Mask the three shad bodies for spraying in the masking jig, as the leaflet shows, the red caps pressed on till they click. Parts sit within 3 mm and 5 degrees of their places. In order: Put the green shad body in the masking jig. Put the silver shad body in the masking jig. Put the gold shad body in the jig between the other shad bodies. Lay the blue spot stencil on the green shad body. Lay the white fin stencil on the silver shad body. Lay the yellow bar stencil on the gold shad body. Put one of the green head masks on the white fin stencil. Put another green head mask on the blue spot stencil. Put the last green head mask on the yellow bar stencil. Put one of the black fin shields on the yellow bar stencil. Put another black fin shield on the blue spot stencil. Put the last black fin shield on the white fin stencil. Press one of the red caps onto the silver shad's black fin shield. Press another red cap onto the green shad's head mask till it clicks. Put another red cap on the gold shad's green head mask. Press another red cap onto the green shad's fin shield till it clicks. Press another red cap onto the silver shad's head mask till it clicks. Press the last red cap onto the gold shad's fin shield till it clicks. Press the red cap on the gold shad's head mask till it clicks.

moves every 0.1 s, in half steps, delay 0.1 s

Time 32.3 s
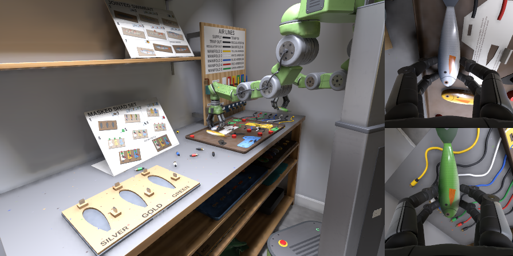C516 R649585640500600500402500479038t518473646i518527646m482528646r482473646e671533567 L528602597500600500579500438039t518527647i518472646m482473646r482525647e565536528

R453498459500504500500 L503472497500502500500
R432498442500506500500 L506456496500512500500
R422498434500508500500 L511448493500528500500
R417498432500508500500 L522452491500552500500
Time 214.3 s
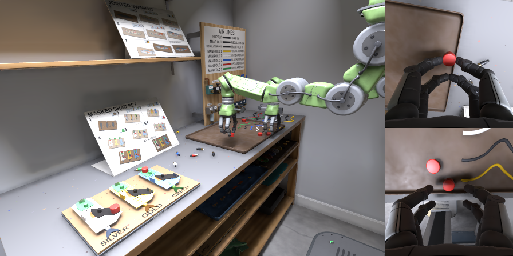C516 R605598551500600500566500575055t519464647i518536647m482536647r482464647e670543510 L536585515500600500442500419021t518519646i518482646m482495642r482507642e591529460

R502522499t500512500i500488500m500488500r500512500
Rt500513500i500488500m500488500r500512500
R502504499t500511500i500488500m500488500r500512500
Rt500504498i500494498m500494498r500506498
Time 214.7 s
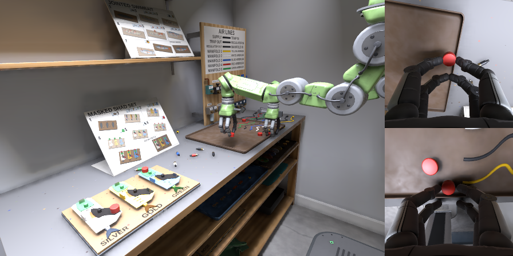C516 R605602551500600500566500575025t519480647i518522647m482522647r482478647e670545510 L536585515500600500442500419021t518519646i518482646m482495642r482507642e591529460

Rt500508497i500487496m500489496r500511496
Rt500513494i500480492m500484493r500516493
Rt500514495m500485494r500515494
Rt500515495i500480493m500489496r500511496
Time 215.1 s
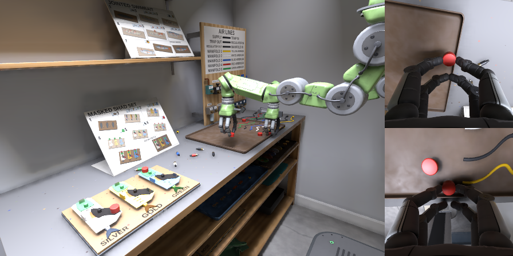C516 R605602551500600500566500575021t519482646i518519646m482508642r482492642e670545510 L536585515500600500442500419021t518519646i518482646m482495642r482507642e591529460

hold
Ri500480492
Ri500479492
R502496499 L499498496
R502486499 L483498477
R500472497500502500500 L463498458
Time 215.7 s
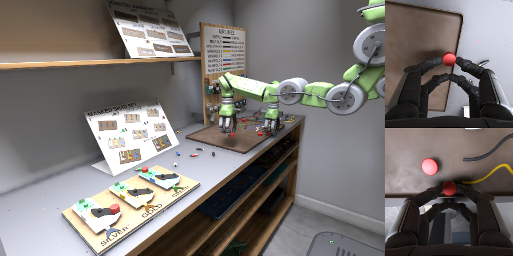C516 R605602551500600500566500575020t519483646i518519646m482506642r482494642e670545510 L536585515500600500442500419021t518519646i518482646m482495642r482507642e591529460

R491452487500508500500 L446498441500502500500
R478442474500518500500 L438498434
R455450451500536500500 L441500437
R437468430499552498500 L454500450
